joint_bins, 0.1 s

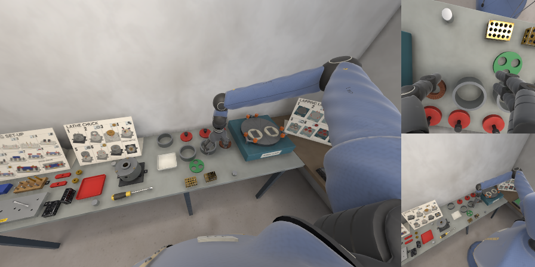R joints 94 44 -116 115 -68 -8 61, 654 -240 123, 1 -1 -100, -14 99 -1, 116, tips 0 -70 177, 15 69 178, -15 69 178. Torso joints 835. Base. Head -12 46. Camera 136 -24 847, 68 -14 -72, -21 -98 0

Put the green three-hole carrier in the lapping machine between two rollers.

124 121 129 128 129 125 123 196 128 128 128 128 128 128 128 128 128 128 128 128 128 128 128
